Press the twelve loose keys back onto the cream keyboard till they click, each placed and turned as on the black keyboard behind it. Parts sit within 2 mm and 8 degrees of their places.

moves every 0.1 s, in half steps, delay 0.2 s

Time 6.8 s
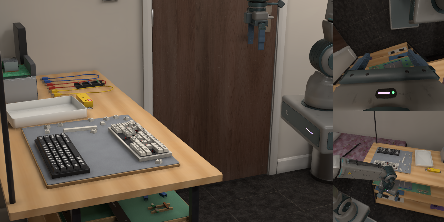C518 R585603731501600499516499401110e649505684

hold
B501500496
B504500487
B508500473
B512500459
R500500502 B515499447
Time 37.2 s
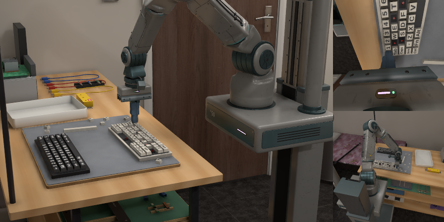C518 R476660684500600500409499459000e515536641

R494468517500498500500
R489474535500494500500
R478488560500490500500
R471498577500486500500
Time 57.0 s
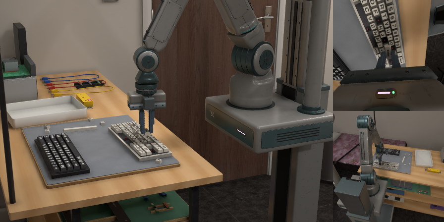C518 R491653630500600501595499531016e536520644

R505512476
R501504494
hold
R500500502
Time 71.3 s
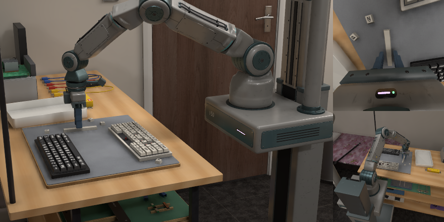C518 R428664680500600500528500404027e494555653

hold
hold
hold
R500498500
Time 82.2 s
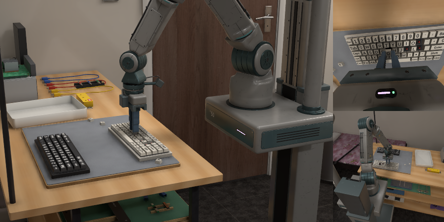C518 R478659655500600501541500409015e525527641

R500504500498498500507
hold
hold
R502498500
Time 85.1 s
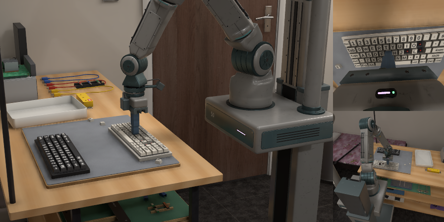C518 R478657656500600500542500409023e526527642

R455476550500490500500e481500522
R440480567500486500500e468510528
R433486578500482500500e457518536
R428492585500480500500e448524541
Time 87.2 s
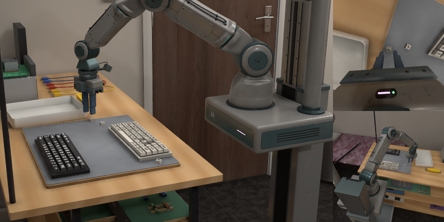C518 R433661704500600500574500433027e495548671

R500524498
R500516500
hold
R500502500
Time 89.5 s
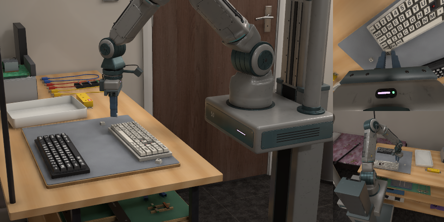C518 R466651666500600500474500404016e523531638

R580512404498580500500
R575516409498574500500
R565518420498566500500
R548518442500550500500
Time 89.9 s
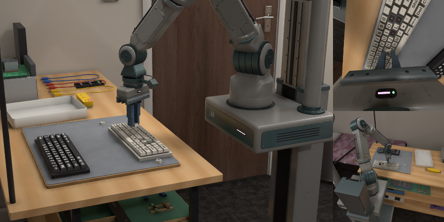C518 R484653646500600500424500435016e540530624

R531518464500532500500
R515512482498516500500
R505504495
hold
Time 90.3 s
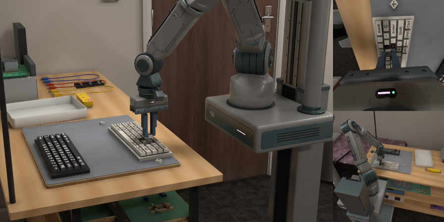C518 R492656638500600500410500457016e546531618

hold
R499506504500502500500
R501510506
R501514504e493512491
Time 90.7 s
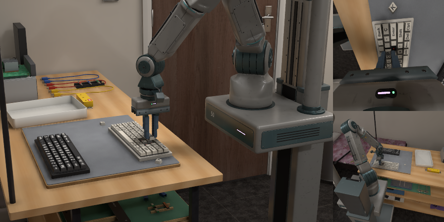C518 R492657638500600500409500458016e546531618

R502514502e493512489
R500510500e493508495
R500506502500500500510e494504499
R500504500500500500507e496502499
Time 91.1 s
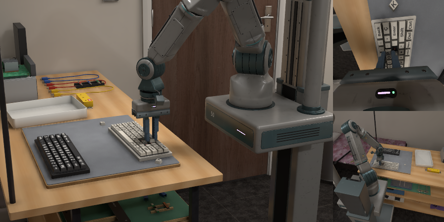C518 R492660638500600500409500459016e544533617

R502502500e500502500
R501494496e508498501
R501488492e514494500
R503490494e510494501
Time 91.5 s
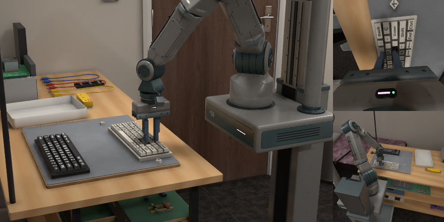C518 R492659638500600500409500459023e545533617

hold
hold
R500500500500500500477
hold
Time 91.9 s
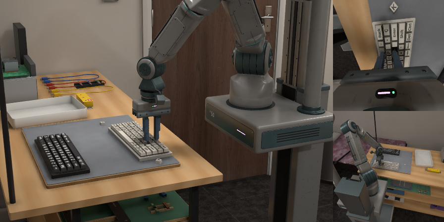C518 R493658637500600500409500459023e546533617

hold
hold
hold
R500510500
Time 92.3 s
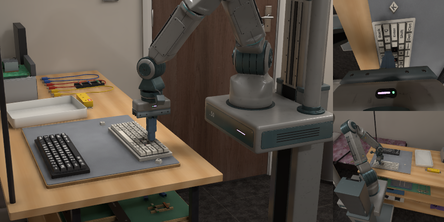C518 R493658637500600500409500459000e546533617

R498520500
R498526502
R498530502
R498530502
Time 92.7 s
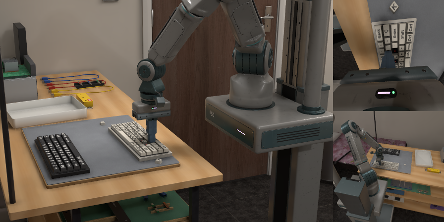C518 R493660637500600499409500459000e544533617

R498530502502500498500
hold
hold
R498502502
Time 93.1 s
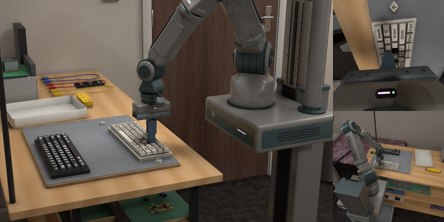C518 R493660637500600499409500459000e544534617

R498478498502498500527
R502470484502486502500
R507474465500472500500
R509488437500454500500
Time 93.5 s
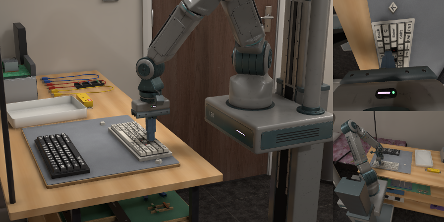C518 R493656635500600500412500452027e548531618

R512498415500438500500e532498488
R516504409500430500500e527504481
R516512413500434500500e517508482
R511518435500450500500
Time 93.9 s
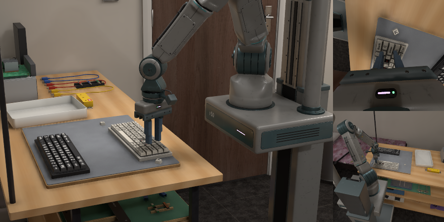C518 R496655620500600500438500422027e554531616

R506518458500468500500
R503512480500484500500
hold
hold
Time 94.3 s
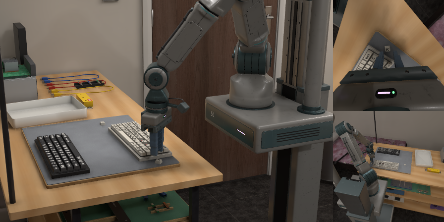C518 R498659609500600501462501408027e555533613

hold
R500500500500486500500
R500498500500466500500
R500498502500446500500
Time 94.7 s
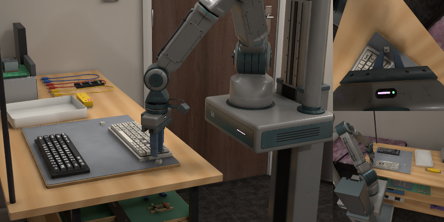C518 R498659609500600500465500406027e554533613

R500500502500428500500
R502500502500414500500
R502500502500408500500e480486526
R502500500500406500500
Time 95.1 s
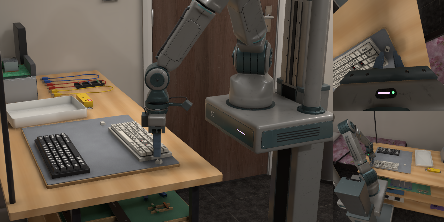C518 R498659610500600500525500403027e550529619

R500500500502406500500
R500500502502412500500
R500498500500422500500
R502500500500442500500
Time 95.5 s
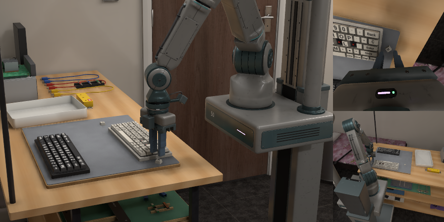C518 R498659610500600500576500435027e545527624

R500500500500462500500
R502500500500482500500
hold
hold
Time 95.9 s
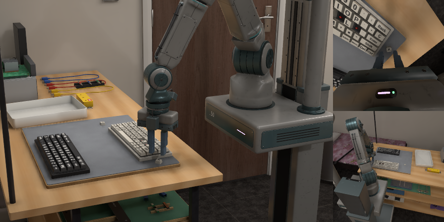C518 R498659610500600500592500462027e543526628

R500500500
R500502500
R500516498500498500500
R500530498
R498530498
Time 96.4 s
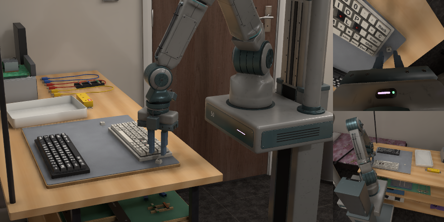C518 R499660610500600500592500462027e542526627

R500524500
R500514500500498500500
R500506500500498500473
R500502500500500500500
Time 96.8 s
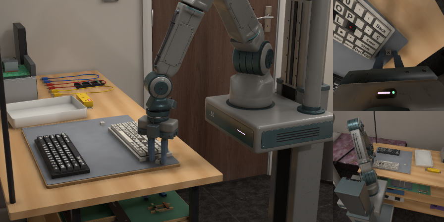C518 R499665610500600500593500463027e538529625

hold
hold
R500498500
R500488500
R500476500
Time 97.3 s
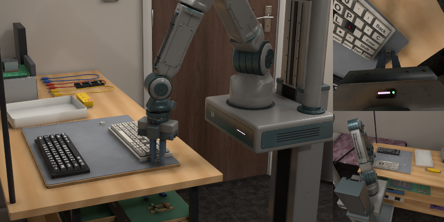C518 R499665610500600500593500463016e538530625

R500466502e527482508
R499458504500498500500
R493460521500486500500
R482466544500470500500
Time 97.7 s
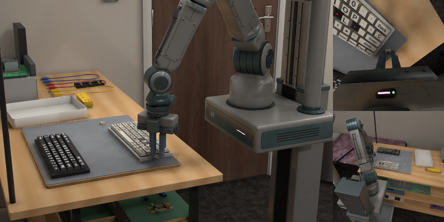C518 R499658610500600500593500463016e543526627

R470476575502448500500
R462486598502432500500
R459498607502428500500
R462508604502430500500
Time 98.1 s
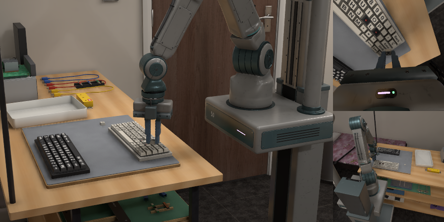C518 R491653627500600500600500506016e538521640

R471518577500446498500
R481520550500464500500e466510526
R491514525500480500500
hold
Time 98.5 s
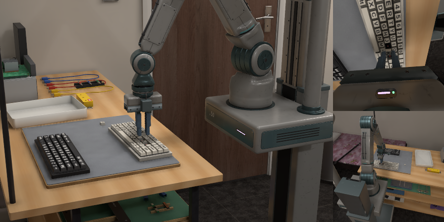C518 R485656641500600500592500539016e529521651

hold
hold
hold
R503504496
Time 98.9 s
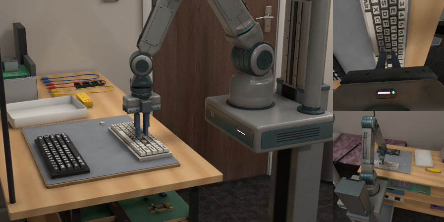C518 R485657642500600500591500542016e528521651

R503510494
R503514494
R500514498
R500510500
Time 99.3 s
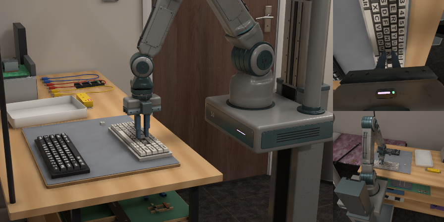C518 R486659641500600500591500542016e527522650

R500506500500500500510
R500504500500500500507
hold
hold
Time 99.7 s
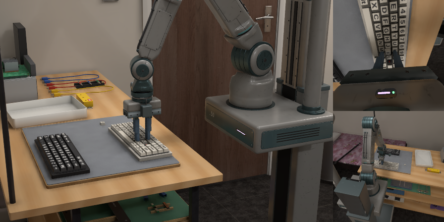C518 R486660641501600500591500542024e526523650

R498500500
R497494504
R497488508
R499488506
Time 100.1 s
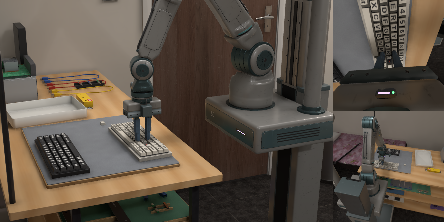C518 R485659642501600500591500542023e526523650

R500496502
hold
hold
R500500500500500500477
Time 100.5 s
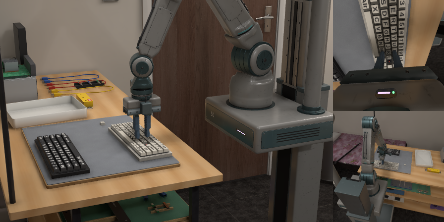C518 R485658642500600500591500542023e527522651

hold
hold
hold
hold
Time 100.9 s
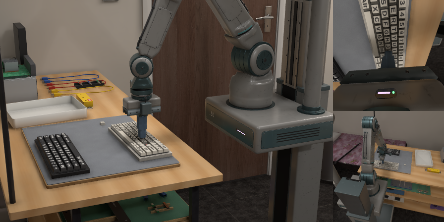C518 R485658642500600500591500542000e527522651

R500510500
R500520500
R498526500
R498530500
R500530500
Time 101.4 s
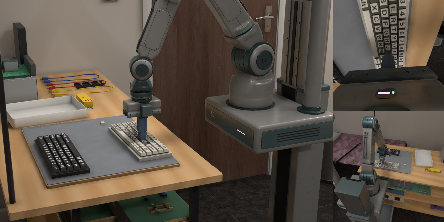C518 R485660642500600500591500542000e525523650

R500530500
hold
hold
R500502500
R497478504500500500527
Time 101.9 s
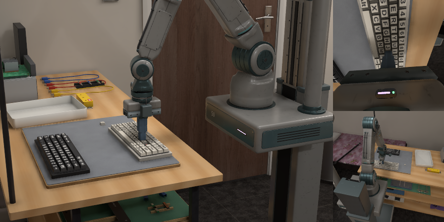C518 R485660642500600500591500541000e525524650

R487464518
R474462539500502500500
R453474564
R438482584e477504537
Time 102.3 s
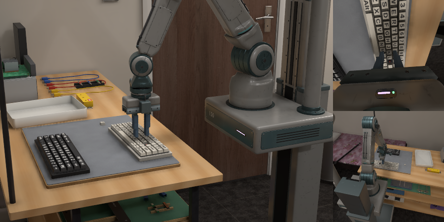C518 R482654646500600500591500541027e528521654

R430488601
R425494609
R422502612502500500500
R424510611
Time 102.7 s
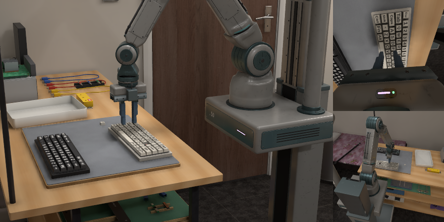C518 R467651666500600500591500541027e520523664

R430518601
R437524588e450542540
R453528566
R470526542
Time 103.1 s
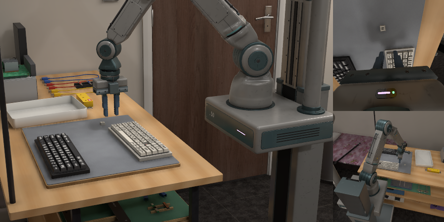C518 R451655688501600500591499541027e509531674

R487516520
hold
hold
R500500500
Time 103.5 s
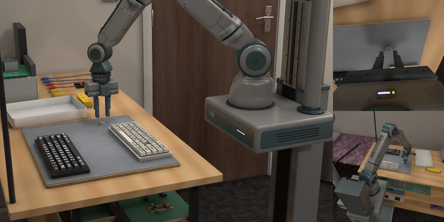C518 R447659694500600500591500541027e504536677

hold
R500508500
R500522498
R500532498
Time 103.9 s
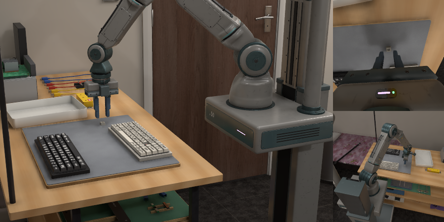C518 R447659694500600500591500541027e504536677

R500528500
R500518500
R500510500
R500504500500498500473
